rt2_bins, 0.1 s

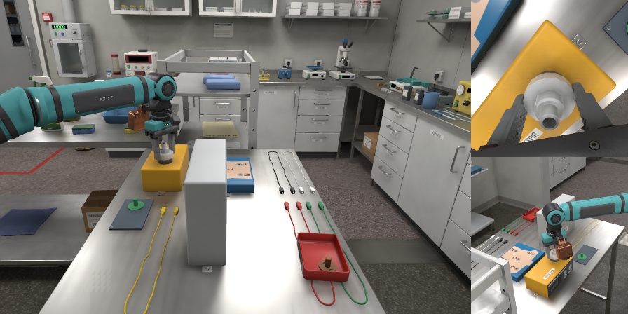R 691 528 996, 0 0 -100, -69 -72 0, 56. Base. Camera 763 -503 1398, 15 91 -38, 99 -16 2

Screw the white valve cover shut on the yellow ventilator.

0 128 128 128 128 128 107 146 128 128 128
